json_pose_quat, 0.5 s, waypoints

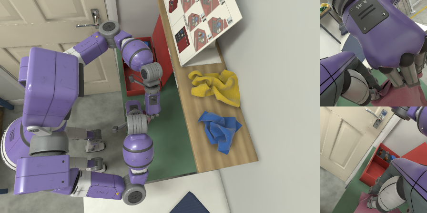R 363 41 247, 0 0 -100, -2 100 0, 0, tips 14 39 125, 21 49 125, 2 49 126, -12 46 121. L 447 40 247, 0 -1 -100, -2 100 -1, 0, tips 14 -43 124, 22 -53 125, 6 -52 127, -13 -47 122. Base. Camera 364 -247 1113, 15 34 -93, 98 -15 11
{"right": {"position": [0.363, 0.041, 0.247], "rotation": [0.001, -0.012, 1.000, -0.001], "gripper": 0.000, "thumb": [0.014, 0.039, 0.125], "index": [0.021, 0.049, 0.125], "middle": [0.002, 0.049, 0.126], "ring": [-0.012, 0.046, 0.121]}, "left": {"position": [0.447, 0.040, 0.247], "rotation": [0.001, 0.010, -1.000, 0.003], "gripper": 0.000, "thumb": [0.014, -0.043, 0.124], "index": [0.022, -0.053, 0.125], "middle": [0.006, -0.052, 0.127], "ring": [-0.013, -0.047, 0.122]}, "base": [0.000, 0.000, 0.000]}

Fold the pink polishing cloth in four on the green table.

{"right": {"position": [0.361, 0.001, 0.240], "rotation": [0.000, -0.010, 0.995, 0.096], "thumb": [0.021, 0.081, 0.101], "index": [0.018, 0.025, 0.112], "middle": [0.005, 0.036, 0.118], "ring": [-0.011, 0.042, 0.119]}, "left": {"position": [0.444, 0.000, 0.240], "rotation": [0.002, 0.009, -0.995, -0.096], "thumb": [0.021, -0.080, 0.102], "index": [0.019, -0.031, 0.114], "middle": [0.005, -0.038, 0.119]}}
